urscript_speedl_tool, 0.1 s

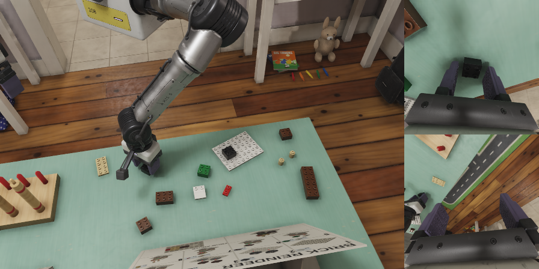R -521 511 590, 0 100 0, -85 0 52, 94. L -199 772 514, -1 100 0, -85 -1 52, 46. Base. Camera 805, -4 78 62, 100 5 0

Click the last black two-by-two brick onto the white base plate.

speedl(in_tool([0.000, 0.000, 0.000, 0.00, 0.00, 0.00]), a=5) # right
rq_move(0) # right
speedl(in_tool([-0.001, -0.001, 0.047, 0.00, 0.00, 0.00]), a=5) # left
rq_move(129) # left
set_base([0.000, 0.000, 0.00])
